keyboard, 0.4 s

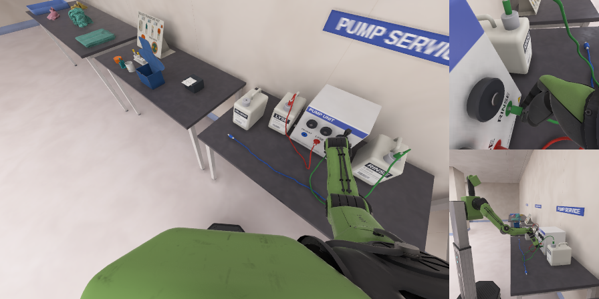R 556 685 412, 11 74 66, 67 44 -60, 0, tips 9 37 123, 15 61 127, 7 44 69, -10 41 61. Base. Head 4 58. Camera 778, 0 84 53, 100 0 0

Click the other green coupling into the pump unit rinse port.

> d1 s1 x1 thumb 0 3 -1 index 1 -3 -1 middle 0 0 -2 ring 0 0 -1
